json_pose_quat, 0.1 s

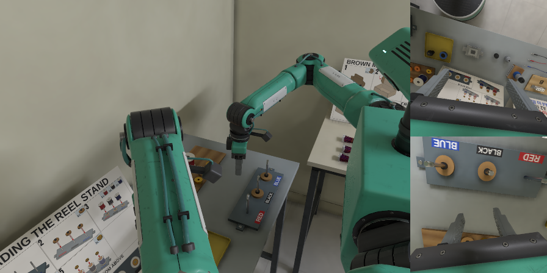R 480 -243 908, 0 1 -100, -22 98 1, 55. L 465 285 1169, 0 0 -100, 0 100 0, 110. Base. Camera 228 643 1644, 33 -77 -55, -93 -37 -3
{"right": {"position": [0.480, -0.243, 0.908], "rotation": [0.001, -0.110, 0.994, 0.004], "gripper": 0.055}, "left": {"position": [0.465, 0.285, 1.169], "rotation": [0.001, 0.000, -1.000, 0.000], "gripper": 0.110}, "base": [0.000, 0.000, 0.000]}

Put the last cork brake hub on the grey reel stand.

{"right": {"position": [0.533, -0.255, 0.903], "rotation": [0.004, -0.162, 0.987, 0.003]}, "left": {"position": [0.465, 0.285, 1.168]}}
